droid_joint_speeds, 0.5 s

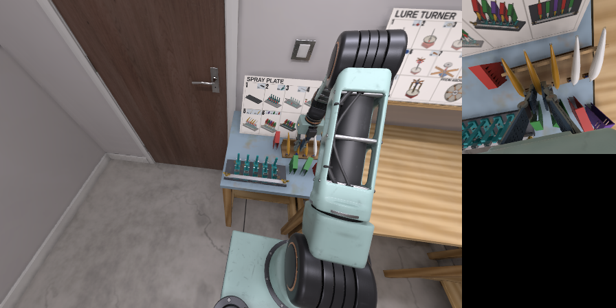R joints 1 51 -10 90 12 40 -23, 574 -78 65, 0 0 -100, 11 -99 0, 13. Torso joints 434. Base. Camera -8 149 740, 57 11 -81, 19 -98 0

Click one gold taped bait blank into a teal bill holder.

[-0.11, -0.31, -0.04, 0.18, -0.04, 0.12, 0.10, 1.00, 0.000, 0.000, 0.000, 0.000]
